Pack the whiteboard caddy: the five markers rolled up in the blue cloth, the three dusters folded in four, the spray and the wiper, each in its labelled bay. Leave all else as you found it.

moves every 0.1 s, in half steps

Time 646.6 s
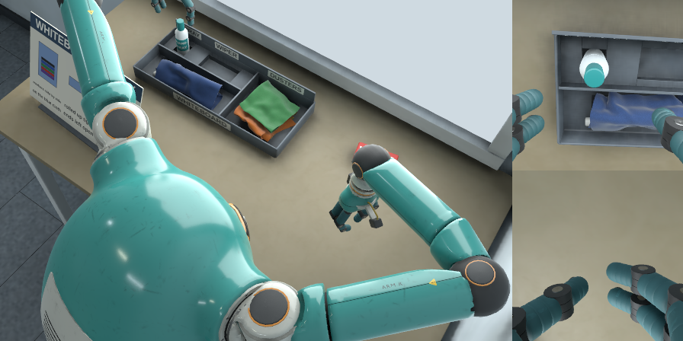C558 R564780393500600500408500461015t500484645i512515646m488515647e594707328 L453771546503600498583497445096t500558646i512444647m488444647e415704484

L481496458494500492500t500520500i500479500m500479500
L485498461494500492500i500485499m500486499
L488502464492500492500t500505500
L488504464492500492500t500504500
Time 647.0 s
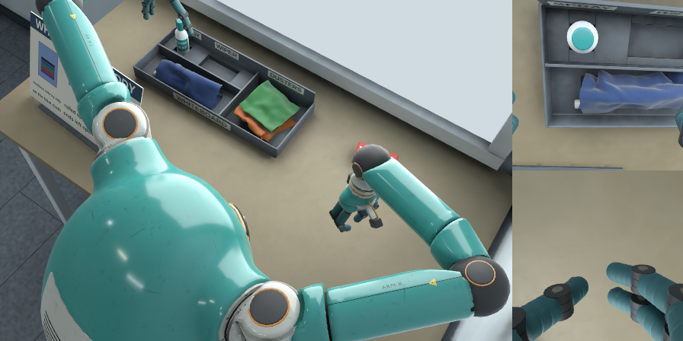C558 R564780393500600500408500461015t500484645i512515646m488515647e594707328 L450771537509599493583489445126t500574646i512426646m488426646e405704479

L490508465492500490500t500502499i500499500
L492512465492500490500
L494516466492500490500
L496516468492500490500
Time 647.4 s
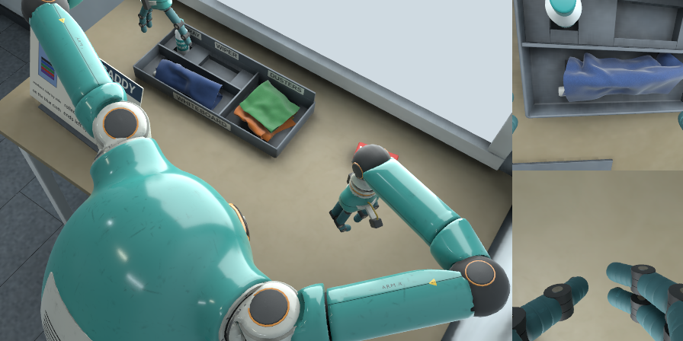C558 R564780393500600500408500461015t500484645i512515646m488515647e594707328 L448773529516598488582480446126t500575645i512426646m488426646e399704475

L495518470492500490500
L494520474492500490500
L495520478492500492500
L498520483492500492500
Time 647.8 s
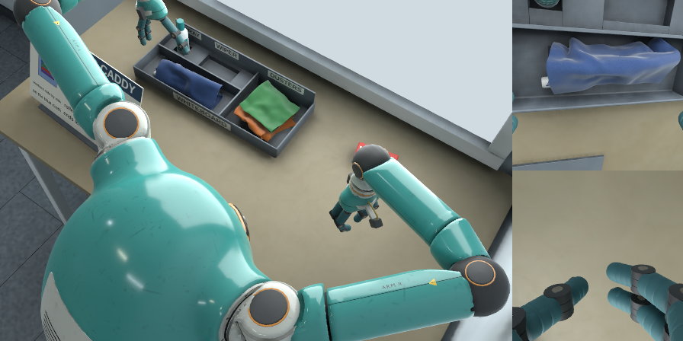C558 R564780393500600500408500461015t500484645i512515646m488515647e594707328 L448777524523596483580471447126t500575645i512426646m488426646e395705473

L499520489494500490500
L498520493494500492500
L497522497
L499524498
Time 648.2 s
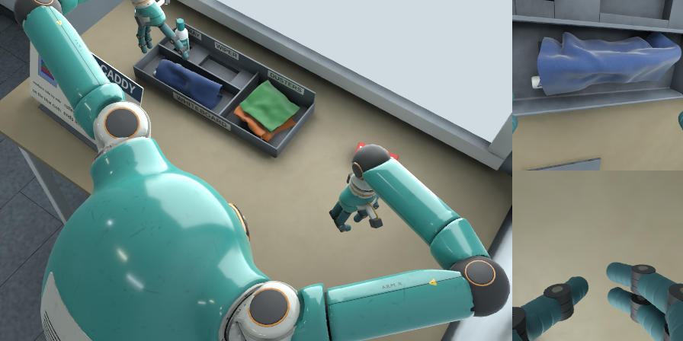C558 R564780393500600500408500461015t500484645i512515646m488515647e594707328 L447782522527594479578466448126t500575645i512426646m488426646e395705473

L499524498
L499526498
L499528498
L500528500
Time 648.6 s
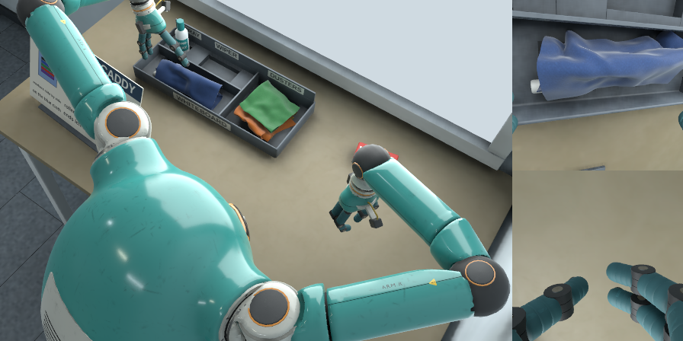C558 R564780393500600500408500461015t500484645i512515646m488515647e594707328 L447788522527594479578466448126t500575645i512426646m488426646e396705474

L500524500
L500516500
L498510500
hold
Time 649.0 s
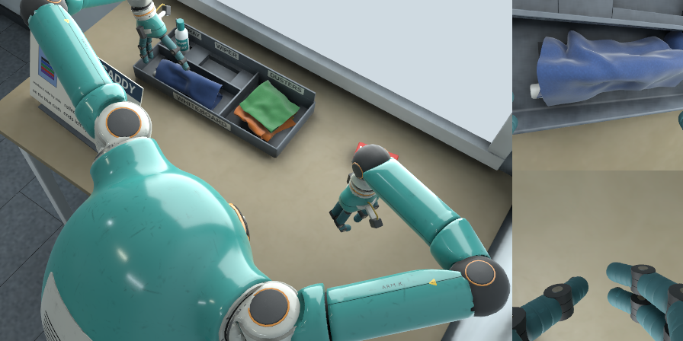C558 R564780393500600500408500461015t500484645i512515646m488515647e594707328 L447791522527594479578466448126t500575645i512426646m488426646e398706475

L500500500
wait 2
L500508500
L500518500
L500526500
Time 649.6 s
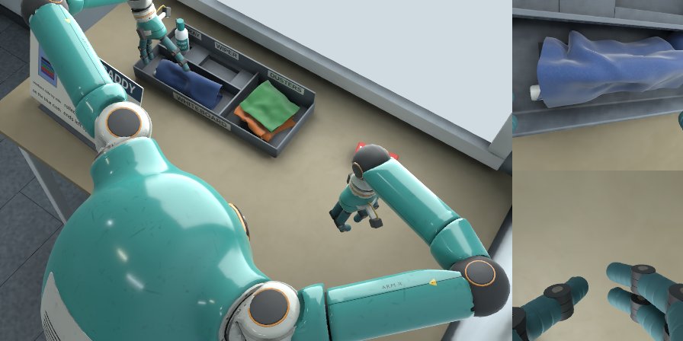C558 R564780393500600500408500461015t500484645i512515646m488515647e594707328 L447793522527594479578466448126t500575645i512426646m488426646e398706475

L500528498
L500528498
L500526498
L500522498
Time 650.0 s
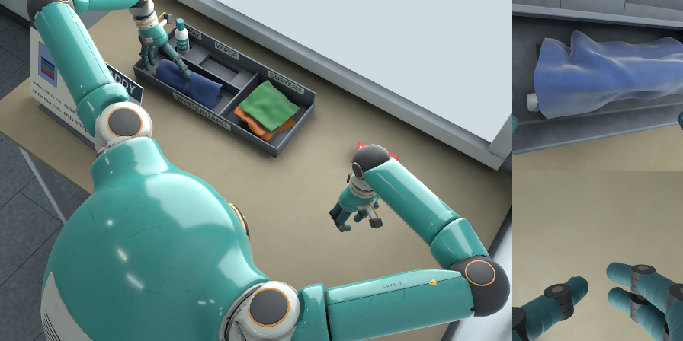C558 R564780393500600500408500461015t500484645i512515646m488515647e594707328 L447799521527594479578466448126t500575645i512426646m488426646e401706477

L502518499
L507512496
L508506494
L508502494
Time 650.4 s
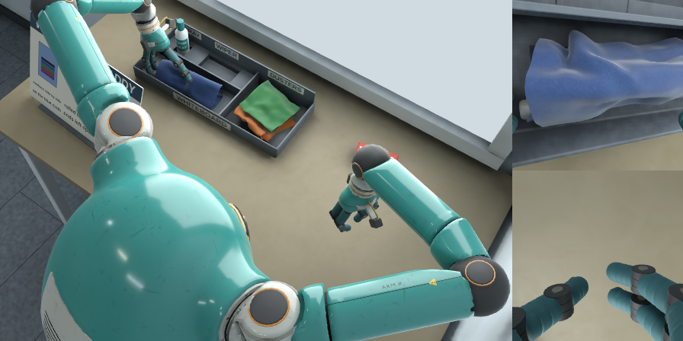C558 R564780393500600500408500461015t500484645i512515646m488515647e594707328 L448802521527594479578466448126t500575645i512426646m488426646e402707478

L508502494
L508500494
L510500494
L510500494
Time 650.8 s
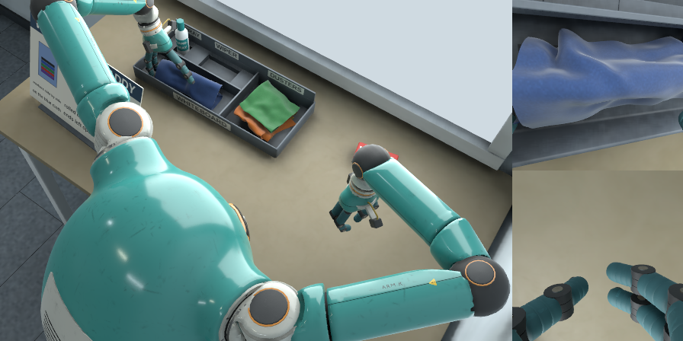C558 R564780393500600500408500461015t500484645i512515646m488515647e594707328 L450802519527594479578466448126t500575645i512426646m488426646e402707478

L510500494
L507500496
L505500497
hold
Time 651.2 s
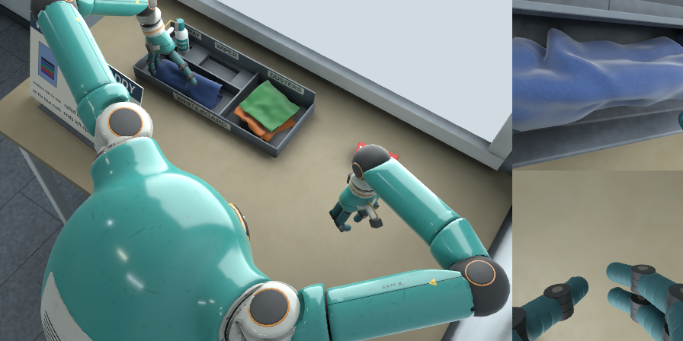C558 R564780393500600500408500461015t500484645i512515646m488515647e594707328 L452802518527594479578466448126t500575645i512426646m488426646e402707478

hold
hold
L497500503
L492500506
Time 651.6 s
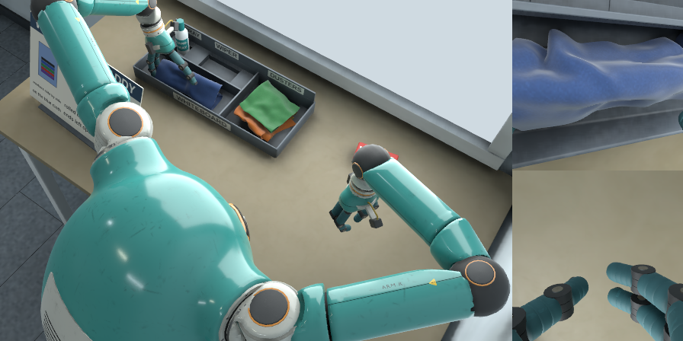C558 R564780393500600500408500461015t500484645i512515646m488515647e594707328 L452802519527594479578466448126t500575645i512426646m488426646e402707478

L488498507
L487494509
L488488507
L490480506
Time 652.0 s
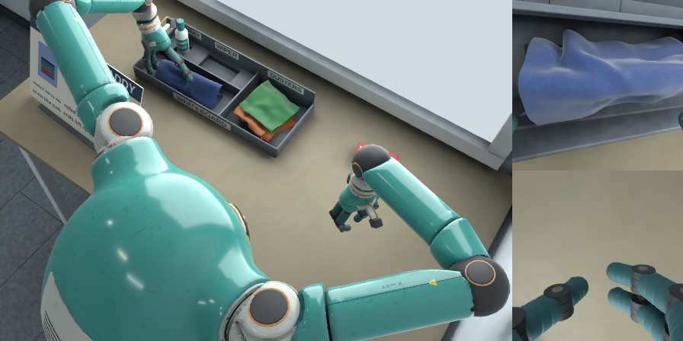C558 R564780393500600500408500461015t500484645i512515646m488515647e594707328 L449800520527594479578466448126t500575645i512426646m488426646e401707478

L494472507
L497466505
L501460504
L503458505
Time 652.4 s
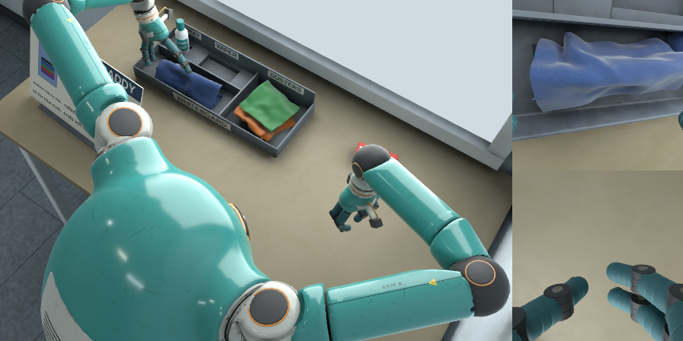C558 R564780393500600500408500461015t500484645i512515646m488515647e594707328 L448792521527594480578466448126t500575645i512426646m488426646e399706476

L503464505
L501472502
L500486500
hold
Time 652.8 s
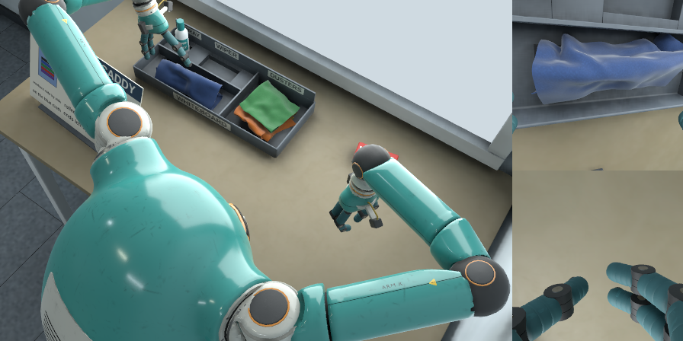C558 R564780393500600500408500461015t500484645i512515646m488515647e594707328 L449788522527594479578466448126t500575645i512426646m488426646e397705474

hold
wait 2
L514492495502500500500
L528484486503498503500
L543476478507498506500
